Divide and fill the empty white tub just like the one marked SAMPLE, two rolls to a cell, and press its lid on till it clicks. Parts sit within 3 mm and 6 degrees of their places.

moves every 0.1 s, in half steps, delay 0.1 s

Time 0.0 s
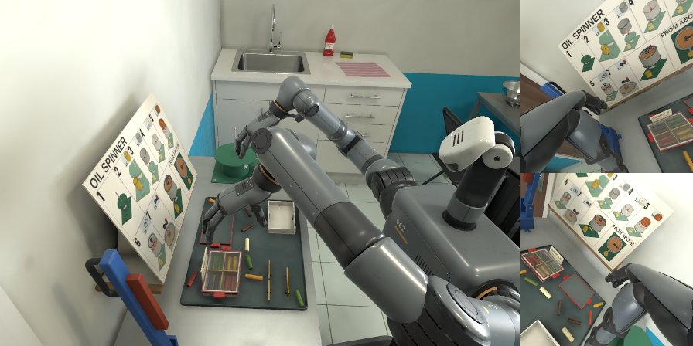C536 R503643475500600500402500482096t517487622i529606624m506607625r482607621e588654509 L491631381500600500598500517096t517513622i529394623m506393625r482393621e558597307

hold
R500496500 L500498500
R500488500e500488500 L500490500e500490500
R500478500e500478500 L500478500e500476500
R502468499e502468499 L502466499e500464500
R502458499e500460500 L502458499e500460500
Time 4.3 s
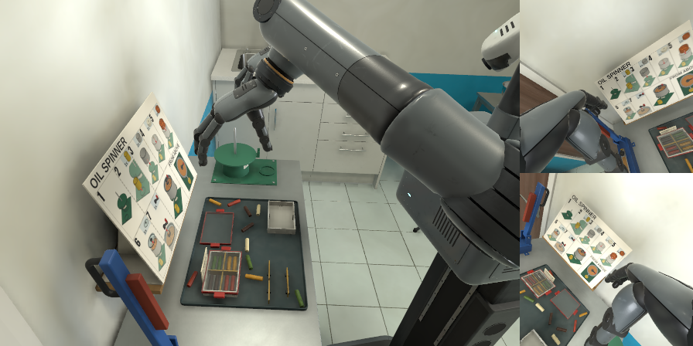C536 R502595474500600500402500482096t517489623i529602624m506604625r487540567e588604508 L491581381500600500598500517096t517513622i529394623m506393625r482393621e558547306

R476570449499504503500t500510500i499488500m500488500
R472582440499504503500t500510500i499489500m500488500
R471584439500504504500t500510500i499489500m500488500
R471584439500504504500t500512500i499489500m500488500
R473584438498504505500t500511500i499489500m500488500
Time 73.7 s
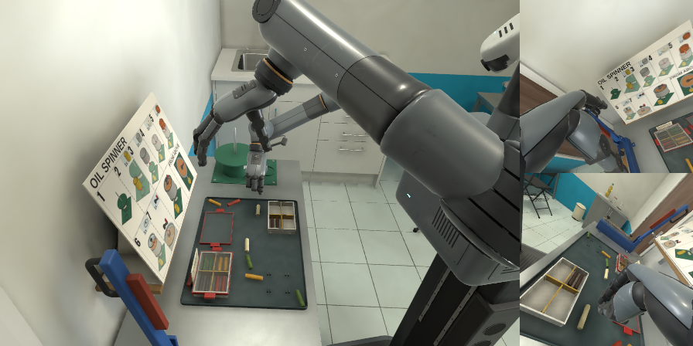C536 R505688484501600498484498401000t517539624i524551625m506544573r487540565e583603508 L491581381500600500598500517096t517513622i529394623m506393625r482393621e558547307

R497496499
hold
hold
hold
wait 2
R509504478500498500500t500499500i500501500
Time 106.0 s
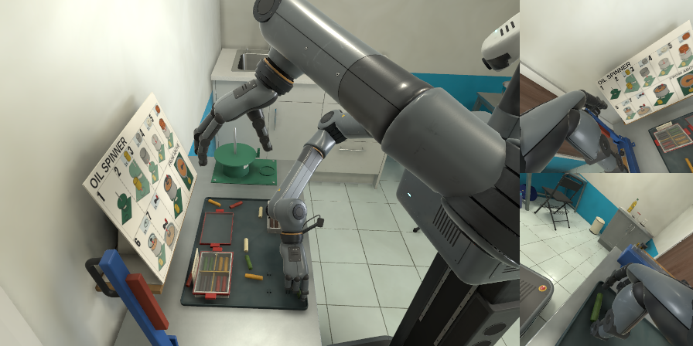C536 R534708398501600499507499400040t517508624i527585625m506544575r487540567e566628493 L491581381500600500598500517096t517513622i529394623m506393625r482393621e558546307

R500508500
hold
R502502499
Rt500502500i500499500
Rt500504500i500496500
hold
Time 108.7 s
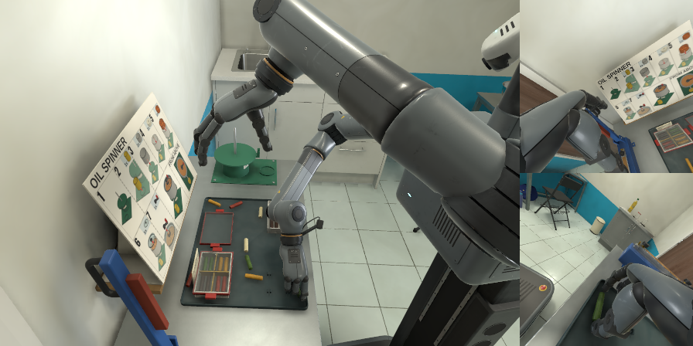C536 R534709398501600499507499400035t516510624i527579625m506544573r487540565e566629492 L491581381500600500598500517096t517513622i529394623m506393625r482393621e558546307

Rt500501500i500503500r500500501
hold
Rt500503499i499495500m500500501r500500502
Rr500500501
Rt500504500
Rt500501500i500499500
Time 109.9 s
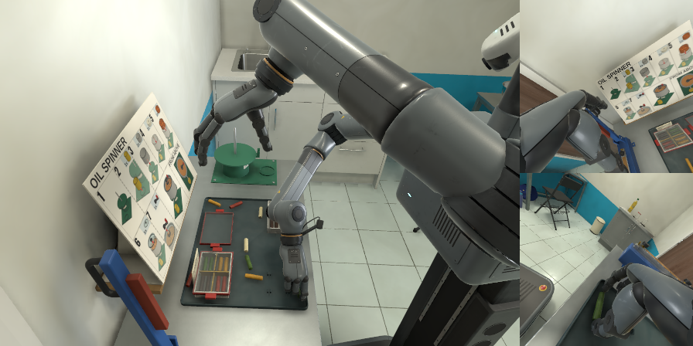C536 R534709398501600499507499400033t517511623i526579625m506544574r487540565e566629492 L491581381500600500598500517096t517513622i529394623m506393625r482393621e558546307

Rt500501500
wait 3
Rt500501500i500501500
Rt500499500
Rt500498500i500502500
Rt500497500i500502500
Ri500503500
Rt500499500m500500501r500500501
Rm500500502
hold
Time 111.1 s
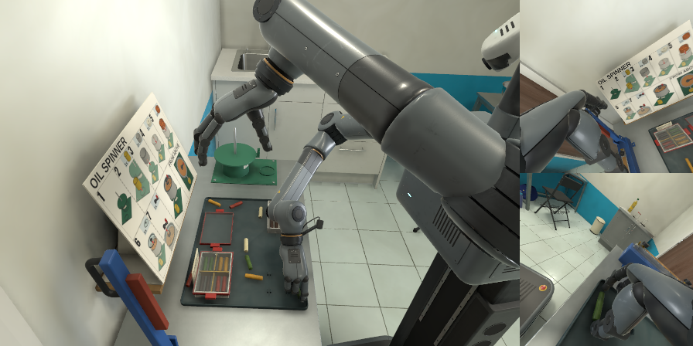C536 R534709398501600499507499400038t517509623i527583625m506543574r487540566e566629492 L491581381500600500598500517096t517513622i529394623m506393625r482393621e558546307

R500502500r500500501
Rt500505500i500495500
hold
Ri500495500
Rt500499500i500499500
Rm500500499r500500499
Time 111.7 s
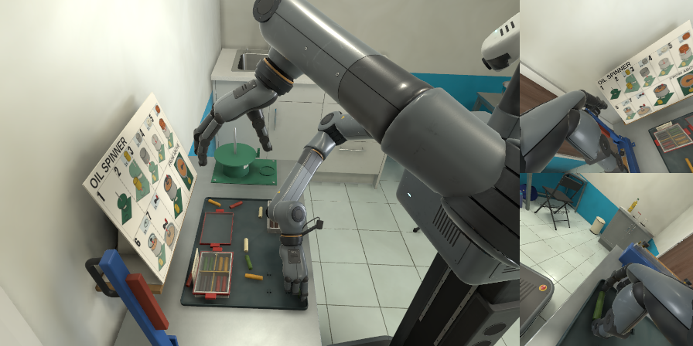C536 R534709398501600499507499400034t517511624i526579625m506544575r487540567e566629492 L491581381500600500598500517096t517513622i529394623m506393625r482393621e558546307

Rt501500500
Rt500501500i500499500
Rm500500499r500500499
hold
hold
hold
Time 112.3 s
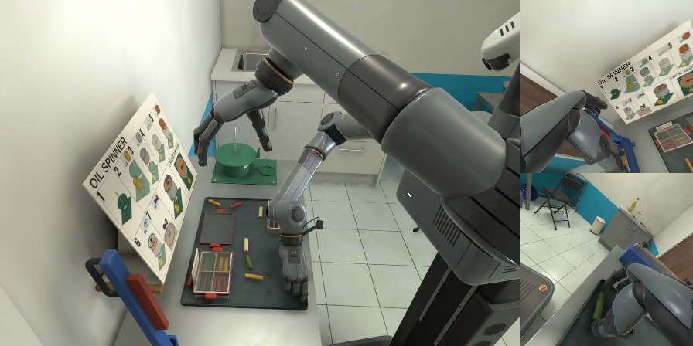C536 R534709398501600499507499400034t517511624i526579625m506544573r487540565e566629492 L491581381500600500598500517096t517513622i529394623m506393625r482393621e558546307

hold
Ri500499500
hold
Rt500502500
hold
R498492510
R496478527i500498500
R491474552498504501500
R486480582498508501500
R482486601500508500500
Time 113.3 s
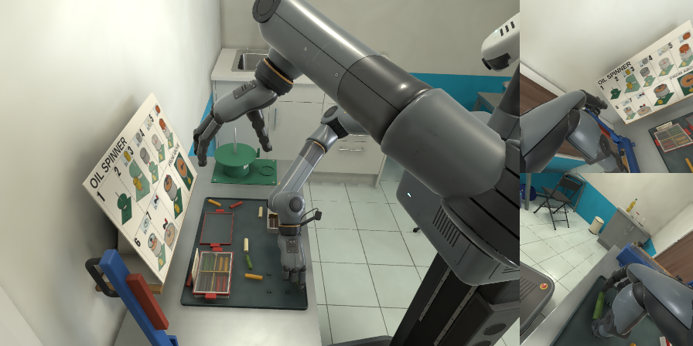C536 R532705409501600498504498400033t516511624i526579625m506544573r487540565e571622499 L491581380500600500598500517096t517513622i529394623m506393625r482393621e558546306

R479488608500508500500
R479488608500508500500i500499500
R481488607500508500500
R481488607502508499500
R479488608503510501500
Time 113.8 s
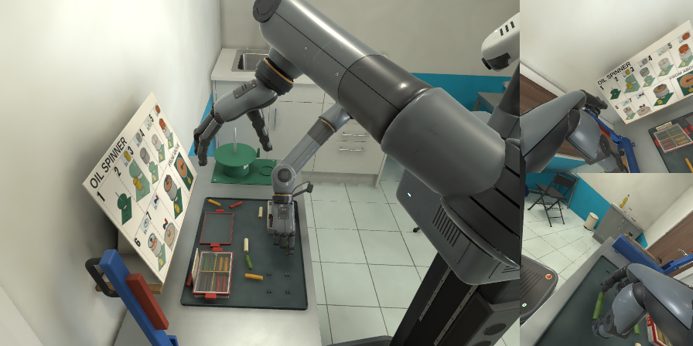C536 R527701435501600497498498400033t517511624i526579625m506544573r487540565e580611505 L491581381500600500598500517096t517513622i529394623m506393625r482393621e558546306

R479488608501510502500
R480488609500508500500
R481488607500508500500
R481488607502508499500
R481492602502508499500
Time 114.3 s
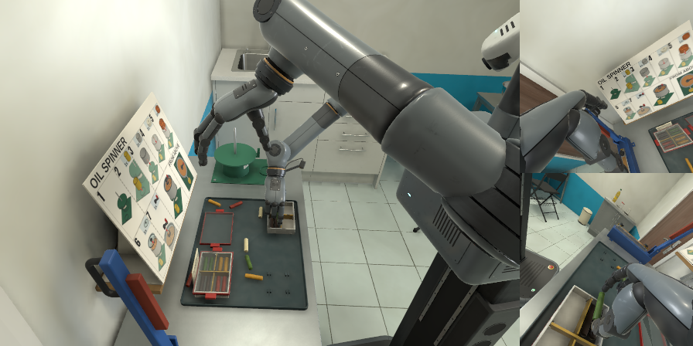C536 R521697467501600498489498401033t517511624i526579625m506544573r487540565e588600509 L491581381500600500598500517096t517513622i529394623m506393625r482393621e558546306

R480500593500508500500
R488512569
R493522535
R498524510503502501500
R500516500
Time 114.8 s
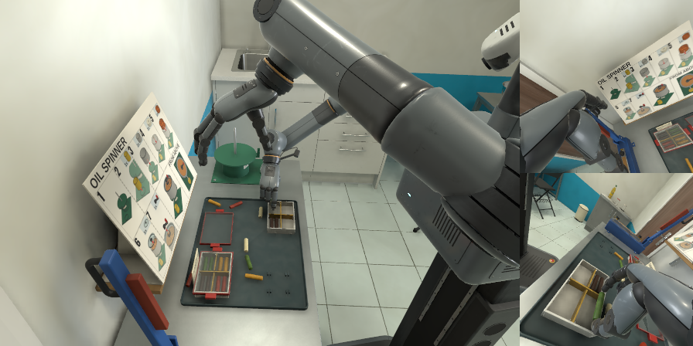C536 R518700482500600497485497401033t517512624i526578625m506544573r487540565e588603509 L491581381500600500598500517096t517513622i529394623m506393625r482393621e558546306

R502508499
R500502500
hold
hold
hold
hold
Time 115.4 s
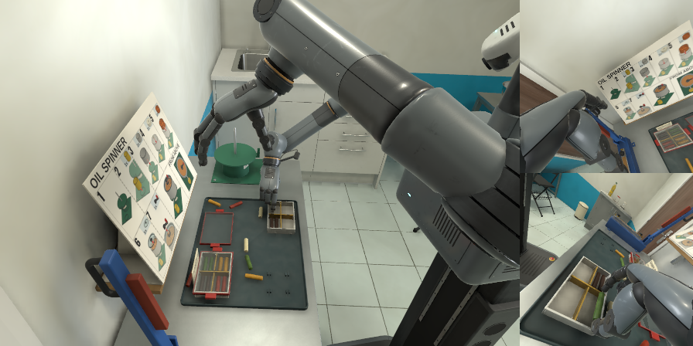C536 R518701482500600498484498401033t517512624i526578625m506544573r487540565e588604508 L491581381500600500598500517096t517513622i529394623m506393625r482393621e558546307

R500504500500502500500
R499508498
R499508498500502500500
R500504500500502500500
hold
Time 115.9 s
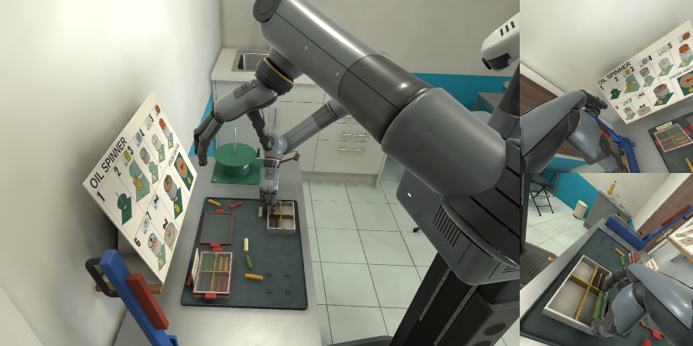C536 R518703482500600498483498402033t517512624i526578625m506544573r487540565e588605508 L491581381500600500598500517096t517513622i529394623m506393625r482393621e558546307

hold
Rt500501500
Rt500499500i500501500
Rt500498500i500502500
Rt500497500i500503500
Rt500497500i500503500
Rt500497500i500505500m500500501r500500501
hold
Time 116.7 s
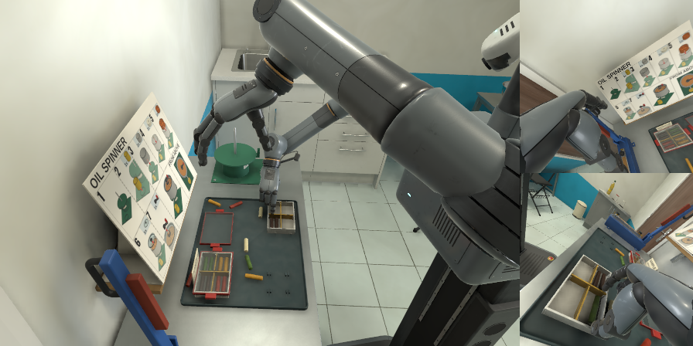C536 R518703482500600498483498402037t516509624i527581625m506544573r487540565e588605508 L491581381500600500598500517096t517513622i529394623m506393625r482393621e558546307

hold
Rm500500501r500500501
hold
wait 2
R498482492500508500500
R497468481500516500500e516472505
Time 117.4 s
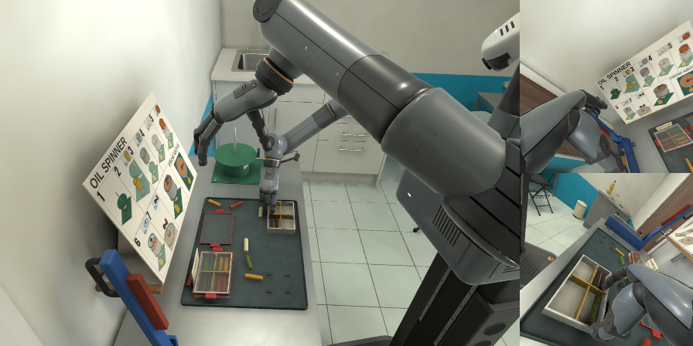C536 R518702482500600498482498402041t516507623i527585625m506544575r487540567e588605508 L491581381500600500598500517096t517513622i529394623m506393625r482393621e558546307

R495474464500524500500
R492490450499532498500
R488500446500536500500
R488504446498538501500
R489506447498538501500
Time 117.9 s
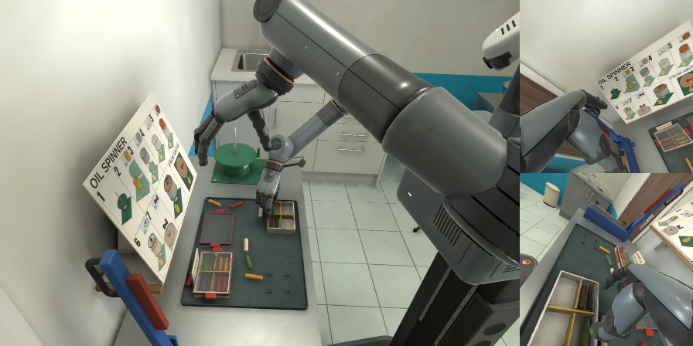C536 R515699470500600499456499410041t516507624i527585625m506544575r487540567e591600509 L491581380500600500598500517096t517513622i529394623m506393625r482393621e558546306

R490506445500538500500
R489504443500536500500
R490504445498534501500
R491504455498528501500
R492502466500522500500
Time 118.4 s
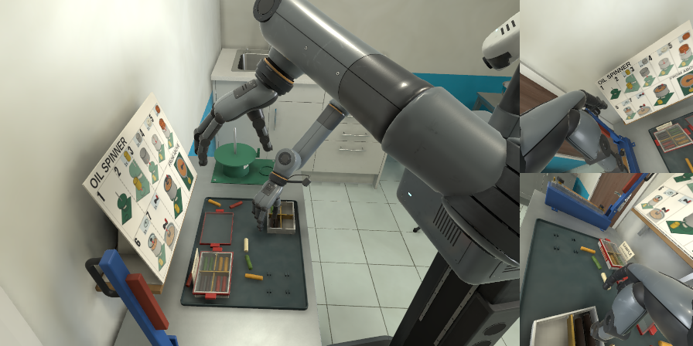C536 R513700456499600498428498430041t516507624i527585625m506544575r487540567e587598509 L491581380500600500598500517096t517513622i529394623m506393625r482393621e558546306

R493502470500520500500
R494502471500518500500
R497502472500516500500
R496502475500516500500
R495502478500518500500
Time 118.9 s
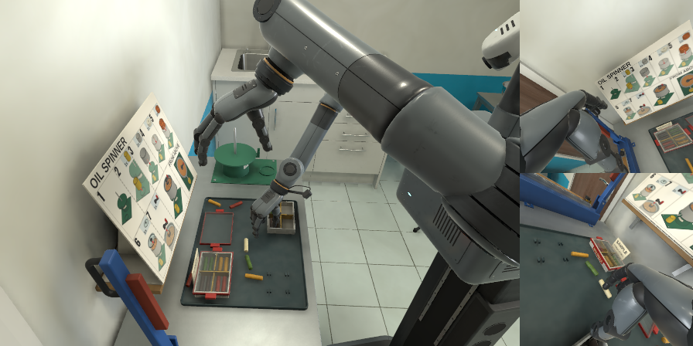C536 R510701447498600499416498445041t516507624i527585625m506544575r487540567e574591506 L491581381500600500598500517096t517513622i529394623m506393625r482393621e558546306

R497504477500518500500
R497504468500522500500
R493506456502530499500
R490506449502536499500
R490506445502536499500
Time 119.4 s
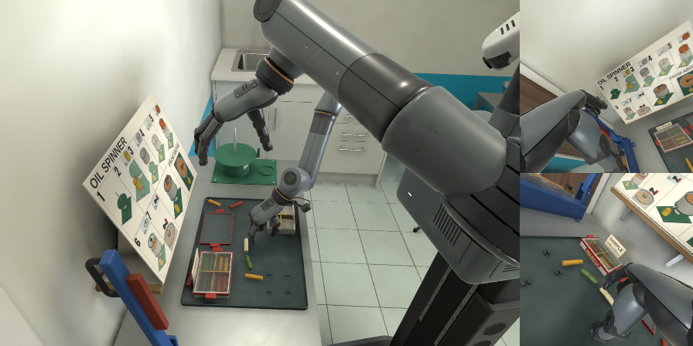C536 R509702439498600499407498464041t516507624i527585625m506544575r487540567e568593503 L492581381500600500598500517096t517513622i529394623m506393625r482393621e558546306

R489506443500536500500
R490506445501536502500
R490504445501536502500e453548466
R490504445501538502500
R490504445500538500500
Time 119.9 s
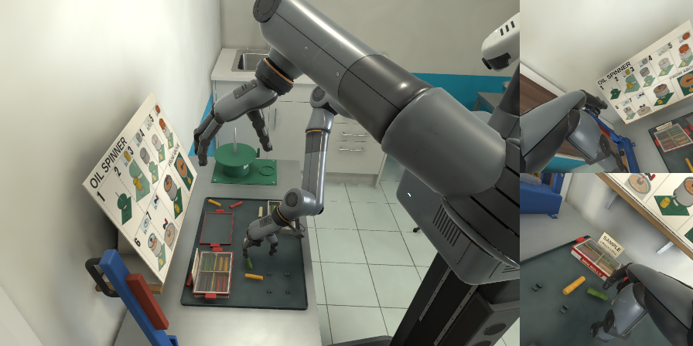C536 R505704422497600500400497502041t516507624i527585625m506544575r487540567e554608494 L491581381500600500598500517096t517513622i529394623m506393625r482393621e558547307

R490506445502538499500
R489506452503534501500
R491504457501528502500
R494502471500518500500
R497500486500510500500
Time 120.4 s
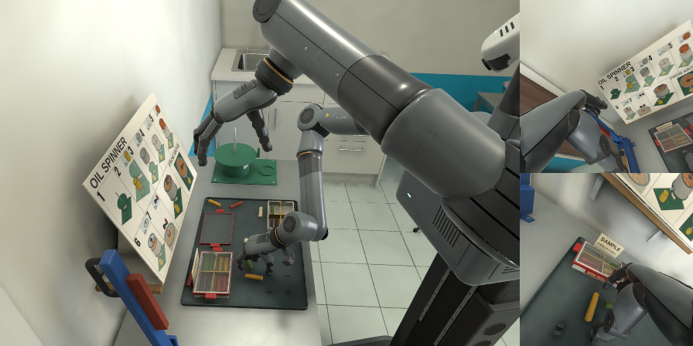C536 R503705410498600501404497529041t516507624i527585625m506544575r487540567e547619484 L491581380500600500598500517096t517513622i529394623m506393625r482393621e558547307

R498500496
hold
hold
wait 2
R499506498
R499514498e495500494
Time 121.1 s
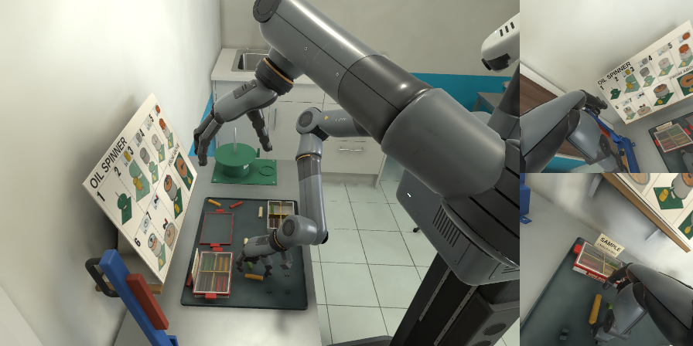C536 R502706410498600501405497532041t516507624i527585625m506544575r487540567e546621481 L491581380500600500598500517096t517513622i529394623m506393625r482393621e558547307

R500516500
R500512500
R500506500
R500504500
hold
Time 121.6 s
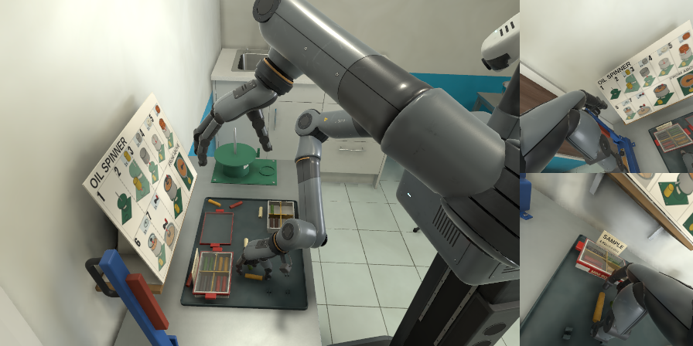C536 R502709409498600501405497531041t516507624i527585625m506544575r487540567e545622480 L491581381500600500598500517096t517513622i529394623m506393625r482393621e558547307

Rt500504500i499495500
hold
hold
Rt500503500i499495500
Rt500503500i499495500
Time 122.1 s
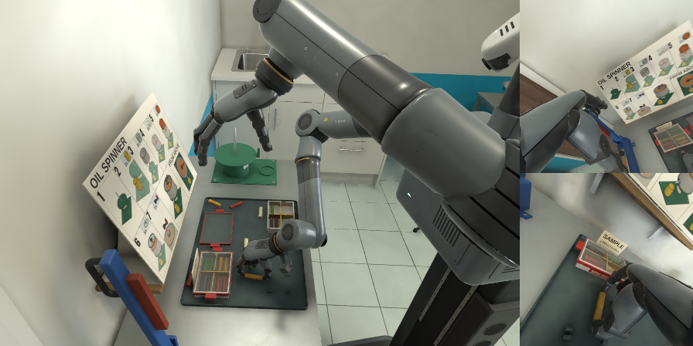C536 R502709409498600501405497531034t516511624i526579625m506544575r487540567e545622480 L491581381500600500598500517096t517513622i529394623m506393625r482393621e558547307

Rt500498500i500499500
Rt501499500r500500499
Rm500500499
Rt501502500i500498500
Rt500502500r500500499
Rm500500499
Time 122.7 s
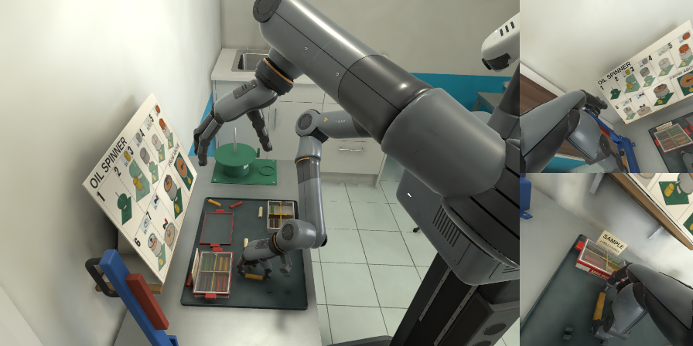C536 R502709409498600501405497531035t517510624i526579625m506544574r487540566e545622480 L491581381500600500598500517096t517513622i529394623m506393625r482393621e558546307

hold
hold
R504480507500492500500
R506464517500484500500
R512468532500476500500
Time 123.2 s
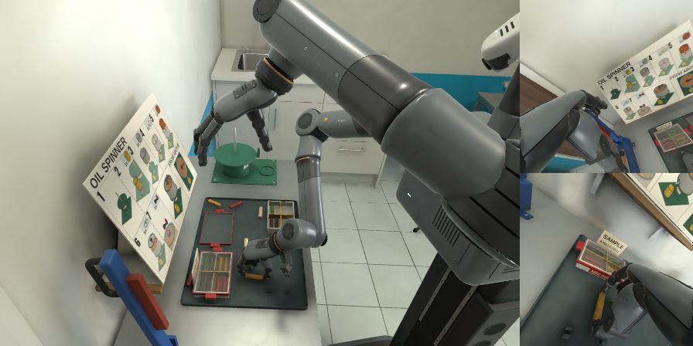C536 R503708410498600501404497529034t517510624i526578625m506544573r487540565e546621481 L491581380500600500598500517096t517513622i529394623m506393625r482393621e558547307

R518480545500470500500t500502500
R520488553500464500500
R521494554499464498500i500498500
R521496554499464498500
R520494553500464500500
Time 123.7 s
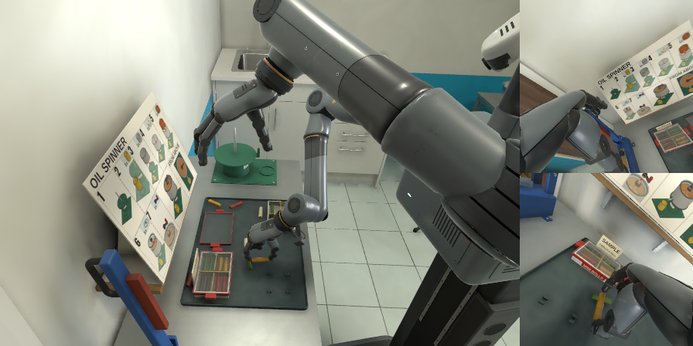C536 R508702423498600500400498498034t517511624i526578625m506544573r487540565e558604497 L491581381500600500598500517096t517513622i529394623m506393625r482393621e558547307

R520494553498464501500
R518494553498464501500
R519494555500464500500
R518494553500464500500
R518494552497466499500
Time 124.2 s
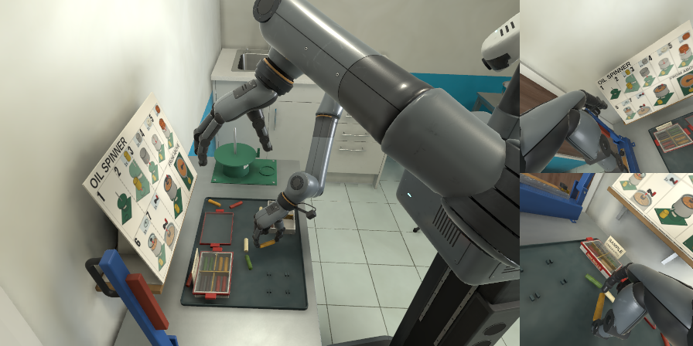C536 R513700438497600500407497464033t517511624i526577625m506544573r487540565e570591504 L491581381500600500598500517096t517513622i529394623m506393625r482393621e558547307

R517494547497466499500
R513496534499476498500
R507498519499488498500
R504500512500492500500
R505502506500490500500
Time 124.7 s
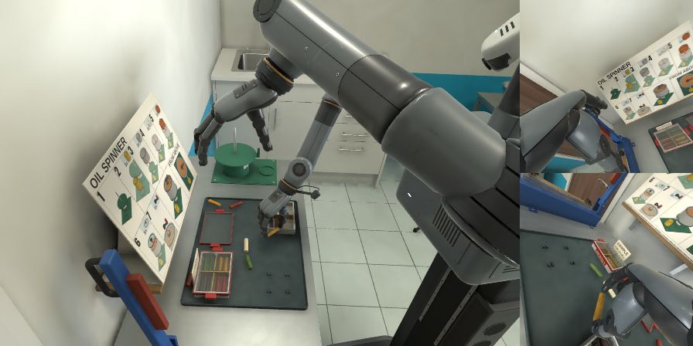C536 R517699447498600499417498444033t517511624i526577625m506544573r487540565e577587506 L491581381500600500598500517096t517513622i529394623m506393625r482393621e558547307

R504502503499490498500t501502500e527520509 Le498500501
R503498510499494498500
R502496517500496500500
R503496514498494501500
R505498513500492500500t500501500
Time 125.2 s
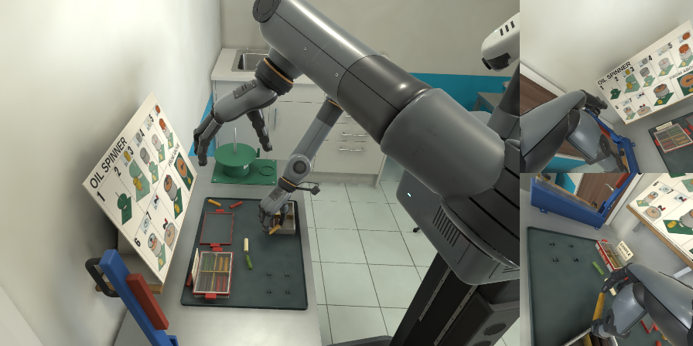C536 R518699450499600499421499439033t517511624i526577625m506544573r487540565e583591508 L491581381500600500598500517096t517513622i529394623m506393625r482393621e558547306

R506496521501486502500
R510494537501474502500
R518494553500468500500e572542504
R519492558501466502500
R519494555501464502500
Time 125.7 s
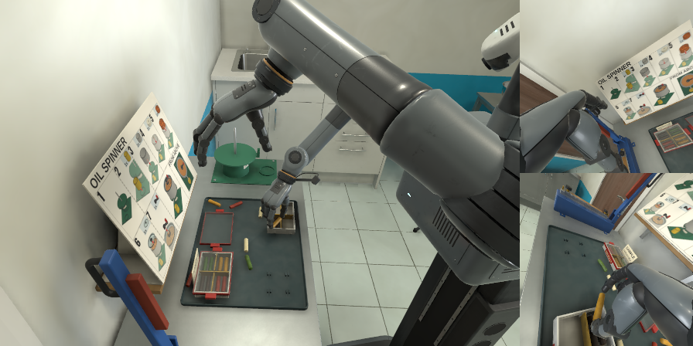C536 R521698458500600498434499425033t517511624i526577625m506544573r487540565e598599510 L491581380500600500598500517096t517513622i529394623m506393625r482393621e558546306

R518494553500464500500
R518496553500464500500
R518496553500464500500
R520500553502464499500
R519504551502464499500
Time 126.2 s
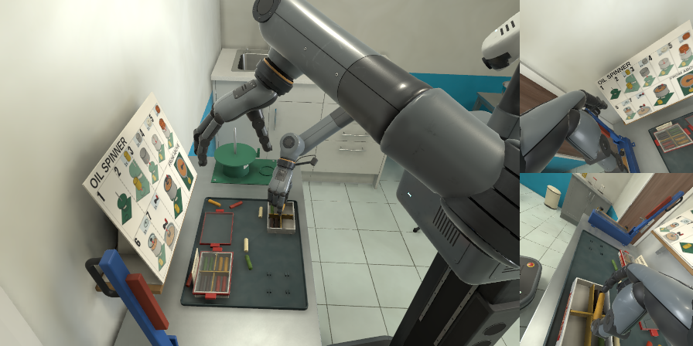C536 R527696475500600497465497406033t517511624i526577625m506544573r487540565e604603509 L491581380500600500598500517096t517513622i529394623m506393625r482393621e558546306

R514516540502470499500
R506526520502484499500
R503524505502494499500
R501516502500498500500
hold
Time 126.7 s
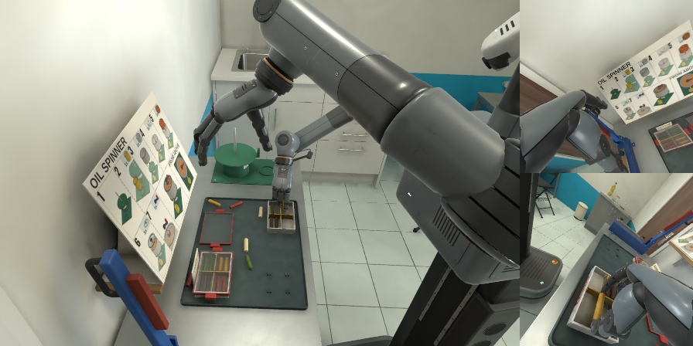C536 R529700482501600498482498402033t517511624i526577625m506544573r487540565e602607509 L491581381500600500598500517096t517513622i529394623m506393625r482393621e558546306

Rt499501500
hold
hold
Rt500502500i500498500
Rt501502500
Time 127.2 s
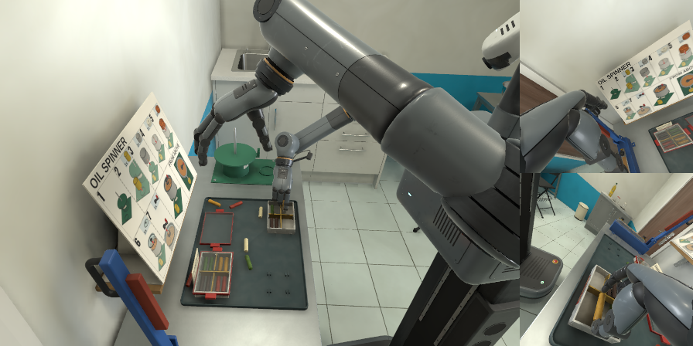C536 R529701482500600498483498402033t516511624i526577625m506544573r487540565e602607509 L491581381500600500598500517096t517513622i529394623m506393625r482393621e558546306

R502500499
hold
hold
R502504499
R504508498
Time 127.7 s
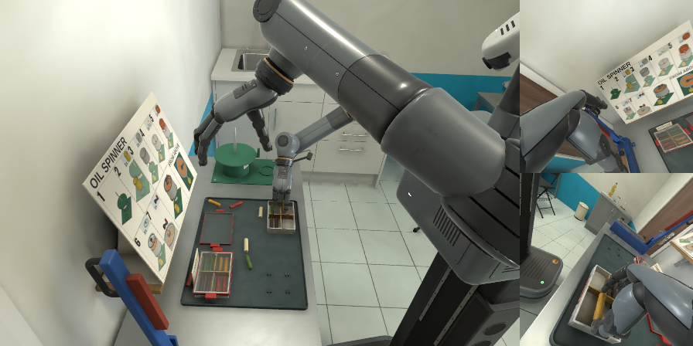C536 R530702482500600498483498402033t517511624i526577625m506544573r487540565e602608509 L491581381500600500598500517096t517513622i529394623m506393625r482393621e558546306

R504508498
hold
R502502499
hold
Rt500501500i500499500
Rt500499500i500501500
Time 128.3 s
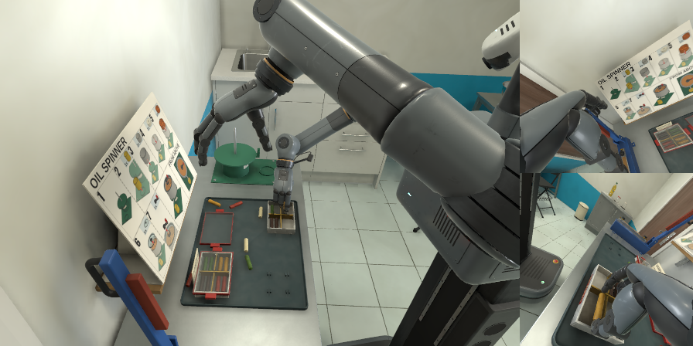C536 R530703481500600498483498402033t517511624i526577625m506544573r487540565e602608509 L491581381500600500598500517096t517513622i529394623m506393625r482393621e558546306

Rt500498500i500502500
Rt500497500i500502500
Rt500497500i500503500
Rt500495500i501507500m500500501r500500501
Rt500498500
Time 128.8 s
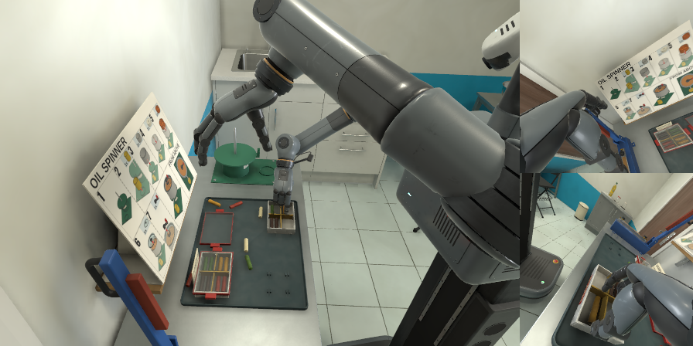C536 R530703481500600498483498402037t517508624i527580625m506544573r487540565e602608509 L491581381500600500598500517096t517513622i529394623m506393625r482393621e558546306

Rt501500500
R500500500500498500500t500501500m500500501r500500501
Rt500501500
hold
hold
R494488488
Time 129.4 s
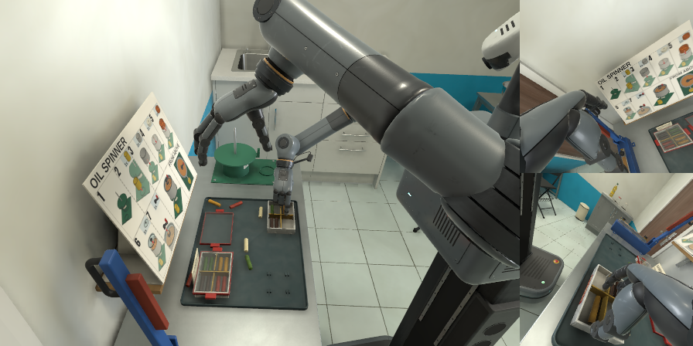C536 R530703481500600498484498401041t517507624i527585625m506543575r487540567e602608509 L491581381500600500598500517096t517513622i529394623m506393625r482393621e558546306

R485478472500496500500
R471484448500492500500
R459496424500490500500
R452500415500488500500
R453500412500488500500
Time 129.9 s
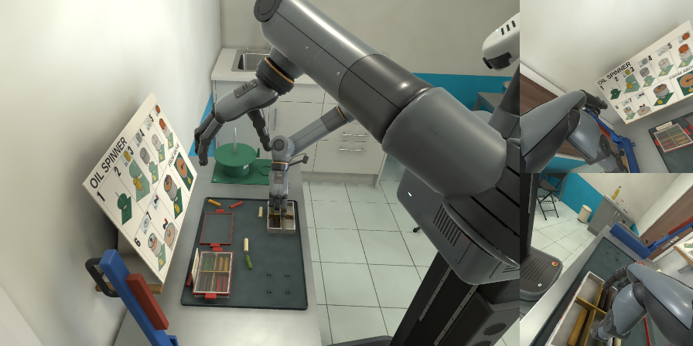C536 R523701469501600498490498401041t517507624i527585625m506543575r487540567e593611508 L492581381500600500598500517096t517513622i529394623m506393625r482393621e558546306

R453500412500488500500e443544480
R453500412500488500500e442550474
R453500412500488500500
R453500412500488500500
R453500412500488500500
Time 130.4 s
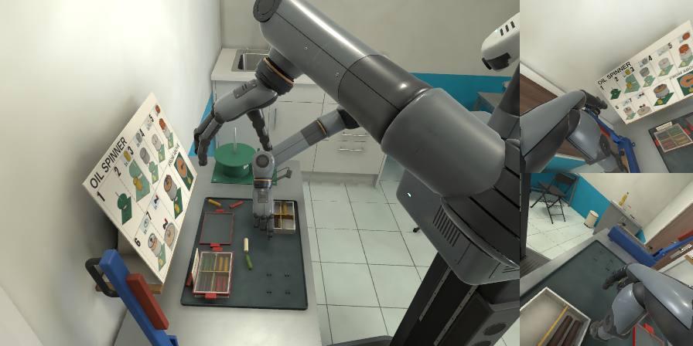C536 R510701445502600499501499400041t517507624i527585625m506543575r487540567e576623500 L491581381500600500598500517096t517513622i529394623m506393625r482393621e558547306

R453500414500488500500
R459500420500488500500
R464502431498490501500
R475508456498494501500
R489514479
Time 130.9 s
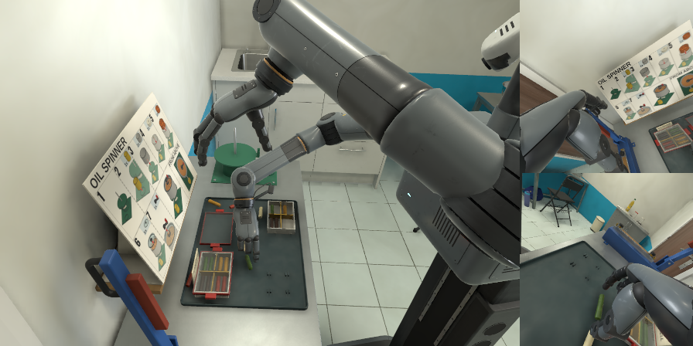C536 R499702424502600498511498401041t517507624i527585625m506544575r487540567e561630489 L491581380500600500598500517096t517513622i529394623m506393625r482393621e558547306

R496514493
R498510496501500502500
hold
hold
hold
